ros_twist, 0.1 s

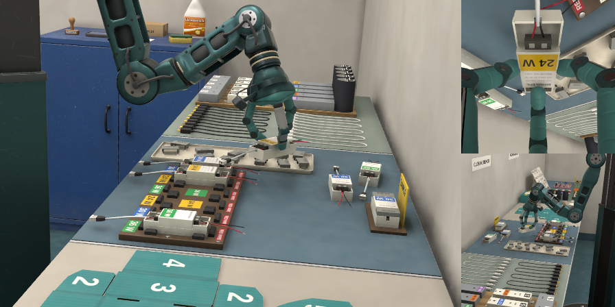R 386 -227 98, 28 9 -96, 24 96 16, 35, tips 0 -30 152, 26 15 152, -15 9 148. Base. Camera -401 -1351 462, 49 82 -28, 86 -50 5

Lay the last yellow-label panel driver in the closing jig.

twist: {linear: {x: -0.225, y: -0.091, z: -0.008}, angular: {x: 0.02, y: 0.06, z: -0.89}}
gripper: {position: 0.021}
thumb: {thumb_x: 0.000, thumb_y: 0.000, thumb_z: 0.000}
index: {index_x: 0.000, index_y: 0.000, index_z: 0.000}
middle: {middle_x: 0.000, middle_y: 0.000, middle_z: 0.000}
cmd_vel: {linear: {x: 0.000, y: 0.000}, angular: {z: 0.00}}
